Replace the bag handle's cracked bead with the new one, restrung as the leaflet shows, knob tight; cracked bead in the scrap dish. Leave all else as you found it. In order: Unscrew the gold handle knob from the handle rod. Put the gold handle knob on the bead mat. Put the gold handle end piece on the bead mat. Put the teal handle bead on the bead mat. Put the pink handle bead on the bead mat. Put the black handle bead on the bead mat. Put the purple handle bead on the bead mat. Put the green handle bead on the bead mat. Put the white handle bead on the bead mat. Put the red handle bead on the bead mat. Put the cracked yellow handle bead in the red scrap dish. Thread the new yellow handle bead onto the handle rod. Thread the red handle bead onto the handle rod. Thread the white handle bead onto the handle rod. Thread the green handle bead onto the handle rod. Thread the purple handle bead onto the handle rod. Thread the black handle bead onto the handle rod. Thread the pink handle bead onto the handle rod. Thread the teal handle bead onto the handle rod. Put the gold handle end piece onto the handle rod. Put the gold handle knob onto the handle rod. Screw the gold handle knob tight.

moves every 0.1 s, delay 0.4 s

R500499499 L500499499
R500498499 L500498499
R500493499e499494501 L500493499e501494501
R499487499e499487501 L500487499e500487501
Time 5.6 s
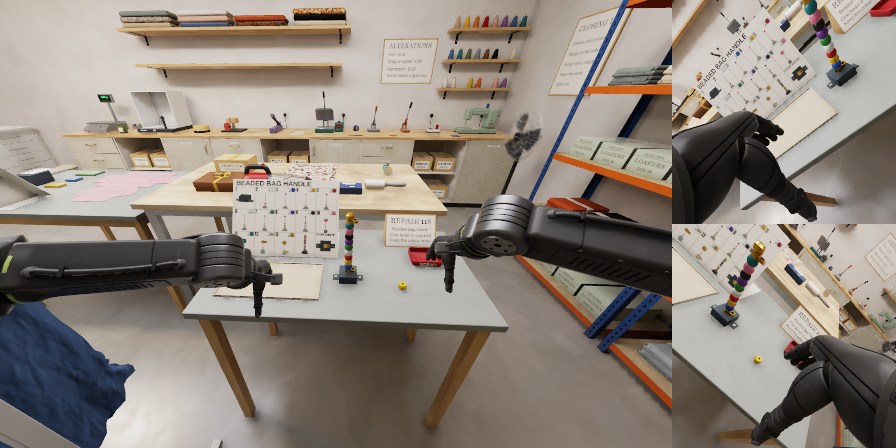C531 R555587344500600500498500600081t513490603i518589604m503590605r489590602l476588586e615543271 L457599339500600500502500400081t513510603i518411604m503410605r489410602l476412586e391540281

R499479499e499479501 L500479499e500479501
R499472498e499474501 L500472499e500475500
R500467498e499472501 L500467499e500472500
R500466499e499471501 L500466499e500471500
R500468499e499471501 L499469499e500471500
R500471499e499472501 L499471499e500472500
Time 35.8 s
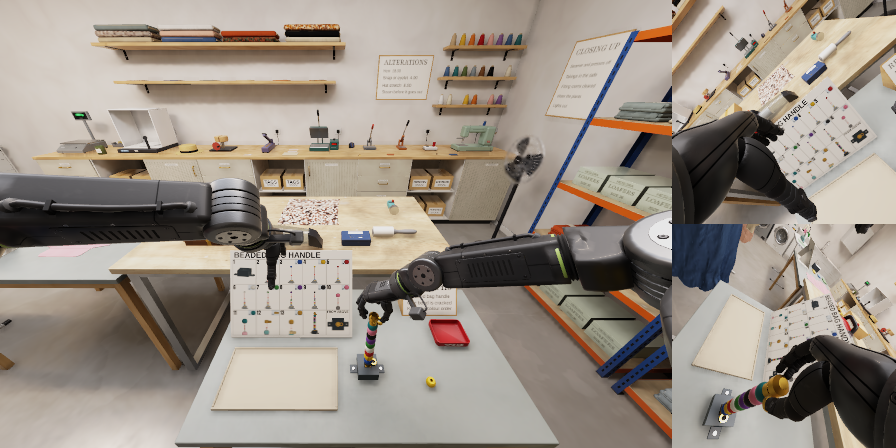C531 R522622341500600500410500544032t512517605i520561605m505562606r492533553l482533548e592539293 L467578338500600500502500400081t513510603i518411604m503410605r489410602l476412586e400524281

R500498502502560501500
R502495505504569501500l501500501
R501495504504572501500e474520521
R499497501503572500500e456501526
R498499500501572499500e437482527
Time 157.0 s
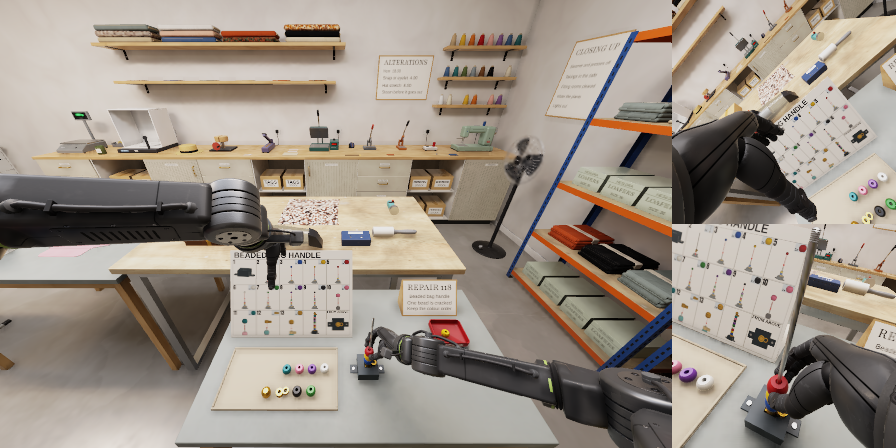C531 R523659341450587499498500600020t512523604i520556605m505555605r491536547l482535543e602592279 L467579338500600500502500400081t513510603i518411604m503410605r489410602l476412586e400524281

R523484476t500495500i500506500m500506500r500500501l500500501
R514485459t501494500i500506500m500506500r501498503l501498502
R491489454r500499505l500498504
R466493462m501502500r500499503l500499503e495513498
R446499477t500498500m501501500r500500502l500500502e476523516
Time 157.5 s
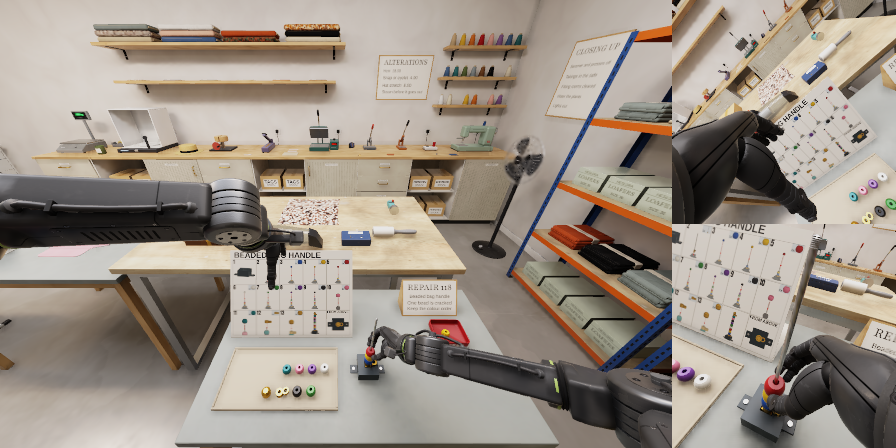C531 R526658341450587499498500600025t512521604i520558605m505558605r491536547l482535543e605590278 L467579338500600500502500400081t513510603i518411604m503410605r489410602l476412586e400524281

R436506493500499500500r500500502l501500501e462529526
R438517508500496500500l501500501e454528531
R444527520500492500500r500500502l500500501e451523532
R453536528501489500500r500500502l500500501e449517531
R460541532501488500500l500500501
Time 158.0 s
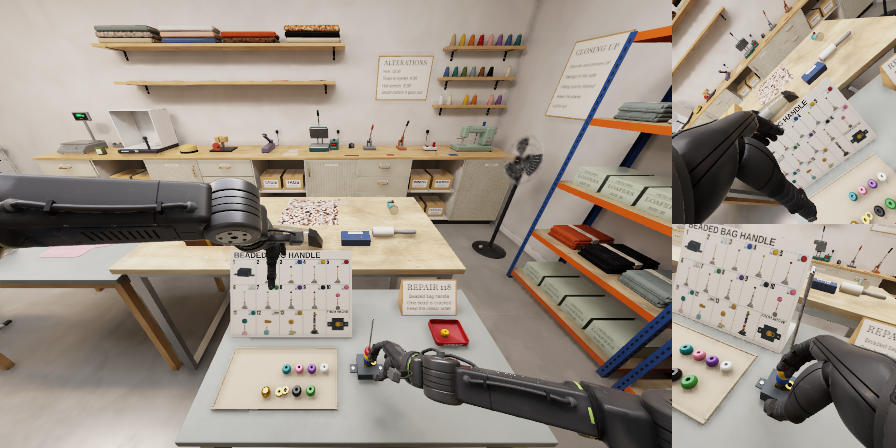C531 R521654327450587499498500600037t513515604i520564605m505564605r492534552l482533547e607592273 L467578339500600500502500400081t513510603i518411604m503410605r489410602l476412586e400524282

R468537530501490501500l500500501
R476530525501492500500r500500501l500500501
R485519516l500500501
hold
hold
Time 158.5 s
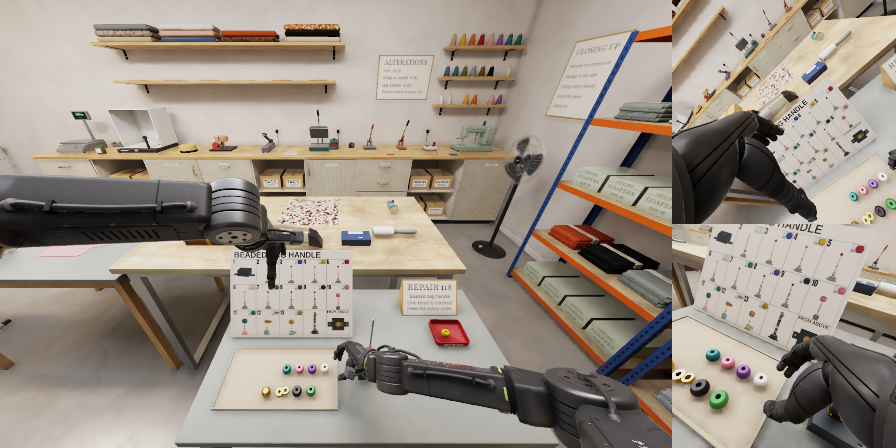C531 R499665334451587493487500599038t513514604i520564605m506564605r492534555l482533548e588601285 L467578338500600500502500400081t513510603i518411604m503410605r489410602l476412586e400524281

R501500501500500500500
hold
hold
R500499499
R499502498
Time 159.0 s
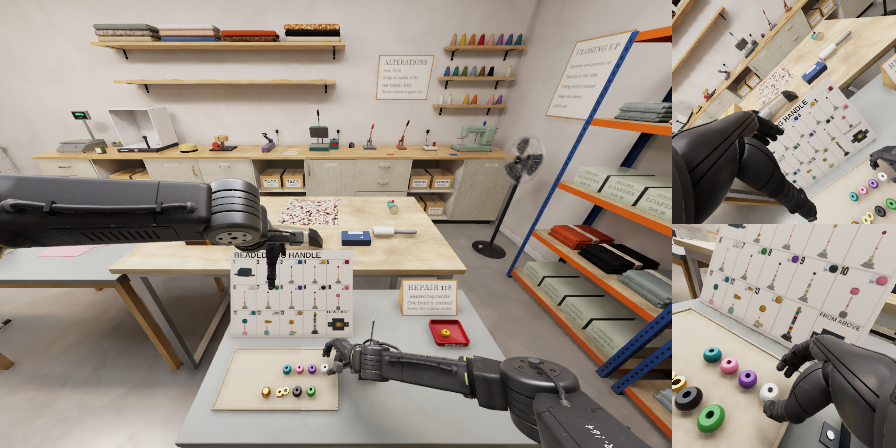C531 R492674341451587490480500598038t513514604i520564605m506564605r492534555l482533550e578603289 L467579338500600500502500400081t513510603i518411604m503410605r489410602l476412586e400524281

R497508498
R495513497
R494515497
R495513497
hold
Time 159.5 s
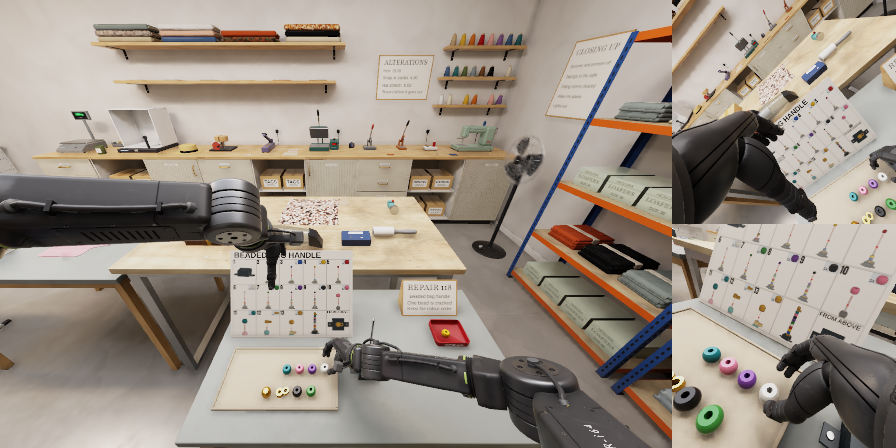C531 R492674341451587490480500598038t513514604i520564605m506564605r492534555l482533550e578603290 L467579338500600500502500400081t513510603i518411604m503410605r489410602l476412586e400524281

hold
hold
hold
R501501499t500503500i500497500m500497500
R501502499t500508500i500491500m500492500
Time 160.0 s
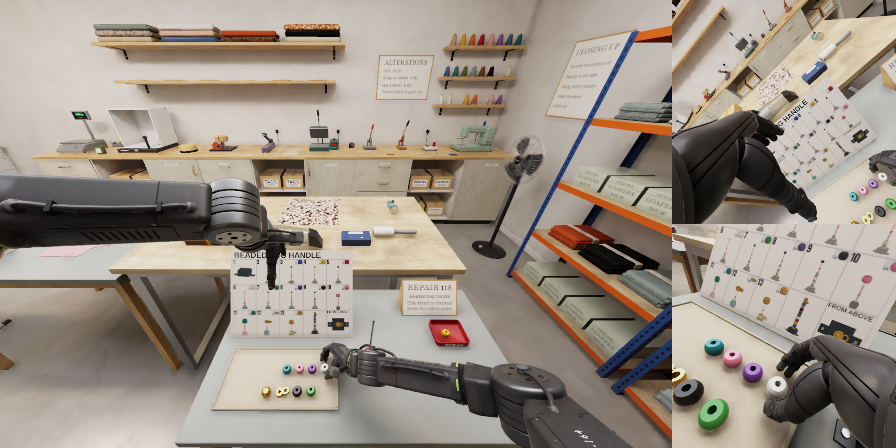C531 R490679340451587490480500598038t513514604i520564605m506564605r492534555l482533550e575606288 L467579338500600500502500400081t513510603i518411604m503410605r489410602l476412586e400524281

Rt500512500i500488500m500489500
Rt500503500i500499500m500499500
Rt501507499i499497499m500497499r500500498l501500499
Rt501512497i499495498m499496498l501500498
Rt501514496i499493498m499494498r500500497
R500497499t501514496i499492498m500493498l501500498
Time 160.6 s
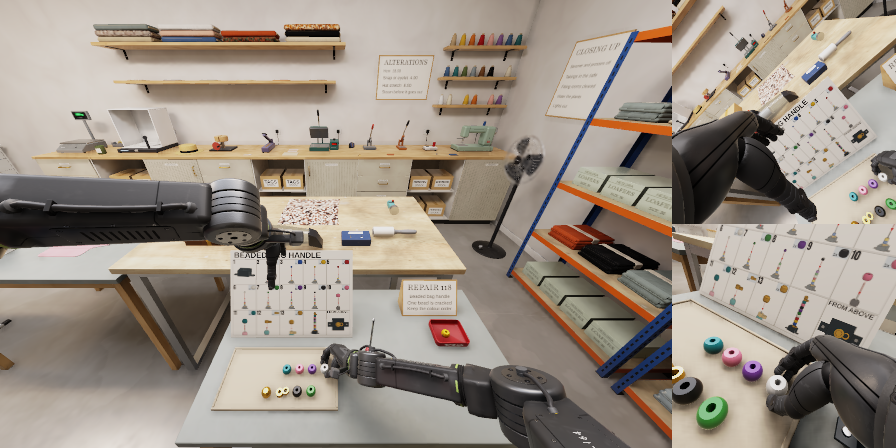C531 R491680340451587490480500598022t512521605i520556606m506556605r492534555l482533550e574607288 L467579338500600500502500400081t513510603i518411604m503410605r489410602l476412586e400524281

R500487499i499491498r500500498l501500498
R500474499t501512497r500500498
R502457499r500500498l500500498e517477510
R503444499500501501500r500500498l500500498e521470512
R506436499500503501500e524466511
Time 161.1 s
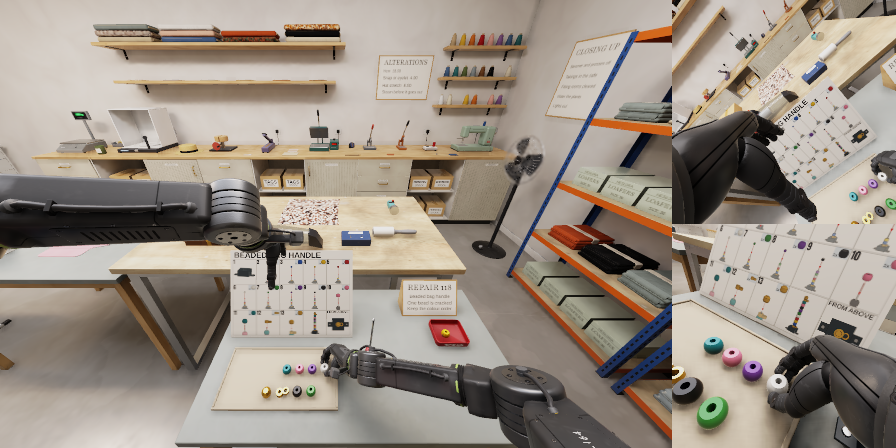C531 R490679340451587490480500598020t513524604i520556605m505556605r492534552l483533547e574607288 L467579338500600500502500400081t513510603i518411604m503410605r489410602l476412586e400524281

R508433498500504500500t501513496i499493498r500500498l500501499e524465509
R509432498500504500500e523465508
R510431498500504500500e521464507
R510431498500504500500
R511431498500504500500t502513496i498493498r500501499l500501499
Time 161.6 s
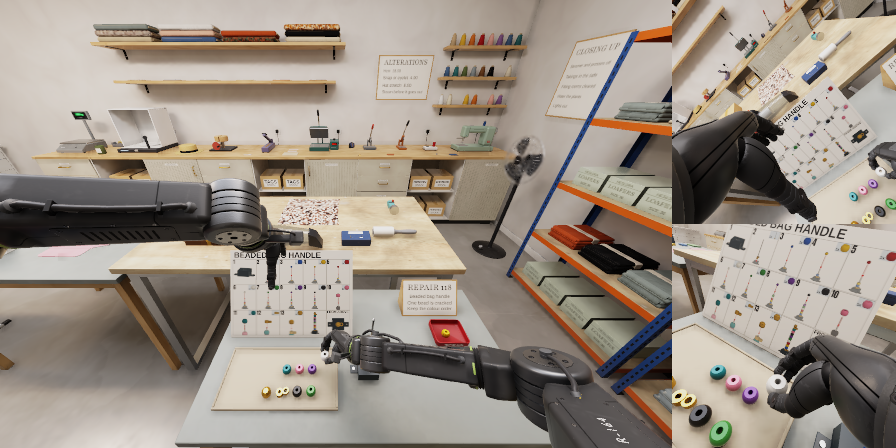C531 R492658340450586492483499599020t512523604i520555605m506555605r492534549l482533544e583596292 L467579338500600500502500400081t513510603i518411604m503410605r489410602l476412586e400524281

R514433498499505500500
R520436499499505500500e521464498
R533447499499505500500e528466490
R546460500500504500500r499501499e537470479
R557476500500504500500
